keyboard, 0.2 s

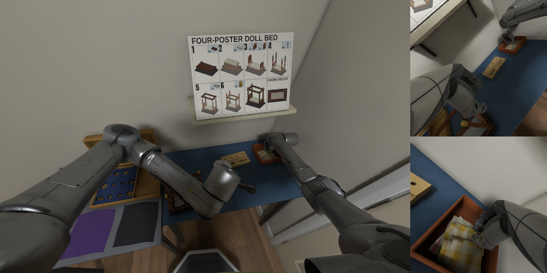R 436 760 613, 9 99 -5, -18 7 98, 7, tips 17 38 134, 25 61 135, 7 61 135, -11 44 70. L 77 551 284, 0 100 0, -13 0 -99, 32, tips 15 -27 134, 25 -75 135, 7 -75 135, -11 -43 72. Base. Head -4 45. Camera 783, 0 71 70, 100 0 0

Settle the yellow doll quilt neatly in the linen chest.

R> s2 i1 z7 thumb 1 -1 1 index 0 4 1 middle 0 3 1 ring 0 0 1
